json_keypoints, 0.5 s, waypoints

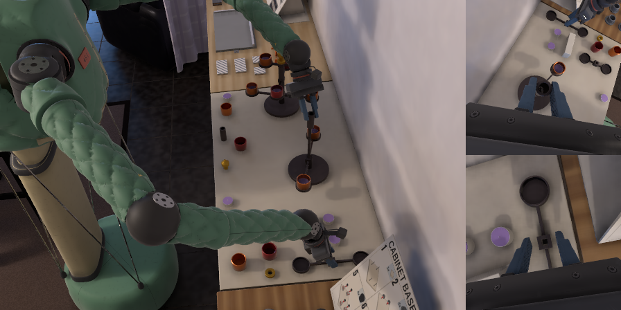R 881 -513 33, 44 0 -90, 0 -100 0, 41. L 874 -118 272, 15 -57 -81, -97 -26 0, 23. Base. Camera 634 -1354 1397, -2 70 -72, 100 -6 -8
{"right": {"points": [828.4, -513.0, 141.1, 880.5, -482.1, 33.1, 880.8, -543.1, 33.0]}, "left": {"points": [855.8, -49.8, 369.1, 852.9, -123.4, 272.0, 894.6, -112.3, 271.9]}, "base": [0.0, 0.0, 0.000]}

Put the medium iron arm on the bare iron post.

{"right": {"points": [827.9, -512.9, 126.6, 880.3, -503.2, 18.6, 880.3, -523.2, 18.7]}, "left": {"points": [855.4, -49.7, 302.1, 863.1, -120.6, 205.0, 883.9, -115.1, 205.0]}}
